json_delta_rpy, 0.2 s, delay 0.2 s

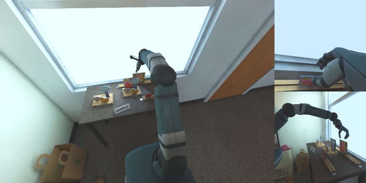R 769 -2 181, 6 31 -95, 89 -45 -9, 32, tips 15 23 124, 24 71 125, 7 70 125. Camera 19 156 664, 69 -15 -71, -21 -98 0

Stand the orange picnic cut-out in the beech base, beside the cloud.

{"arm": {"position": {"x": 0.5, "y": 3.5, "z": -16.4}, "grip": 0.18, "thumb": {"thumb_x": 0.1, "thumb_y": 2.8, "thumb_z": 0.1}, "index": {"index_x": 0.0, "index_y": -3.5, "index_z": 0.1}, "middle": {"middle_x": 0.0, "middle_y": -3.5, "middle_z": 0.1}}}
